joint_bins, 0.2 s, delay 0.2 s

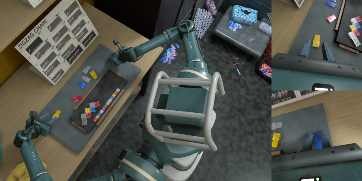R joints 74 57 -97 112 -146 58 74, 532 -248 34, 64 -1 -76, -1 -100 1, 25. L joints 80 51 -96 71 -46 58 -79, 563 227 66, 13 -70 -71, -98 -18 0, 35. Torso joints 355. Base. Camera 92 279 1229, 16 -34 -93, -83 -56 6

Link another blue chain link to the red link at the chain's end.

132 129 131 133 134 134 125 53 128 128 128 128 128 128 128 81 128 128 128 128
